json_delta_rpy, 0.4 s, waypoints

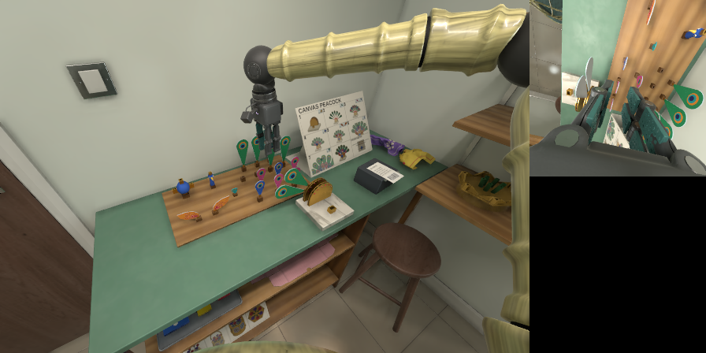R 725 -16 248, 4 -10 -99, 87 49 -1, 26. Base. Head 0 39. Camera 136 -1 596, 78 0 -63, 0 -100 0

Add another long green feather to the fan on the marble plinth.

{"arm": {"position": {"x": 160.0, "y": 35.9, "z": -15.4}, "rotation": {"roll": 16.0, "pitch": 8.2, "yaw": 1.2}}}
